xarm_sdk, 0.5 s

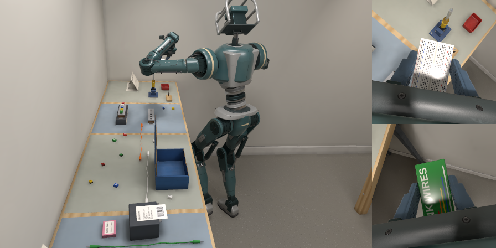R 470 -241 186, 57 -2 -82, -2 -100 1, 47. L 468 228 343, 57 0 -82, 0 -100 0, 54. Base. Camera -1248 1297 906, 71 -54 -46, -58 -81 6
right.set_servo_cartesian([469.7, -240.8, 186.4, 179.4, -34.5, -0.8])
right.set_gripper_position(366)
left.set_servo_cartesian([467.9, 227.8, 342.8, 180.0, -34.5, 0.0])
left.set_gripper_position(418)
base.move(0.0, 0.0, 0.0)

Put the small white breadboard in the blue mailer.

right.set_servo_cartesian([468.8, -240.8, 187.2, 179.5, -34.6, -0.8])
right.set_gripper_position(321)
left.set_servo_cartesian([466.9, 227.7, 343.4, 180.0, -34.5, -0.1])
left.set_gripper_position(381)
base.move(-134.3, 34.3, 15.3)
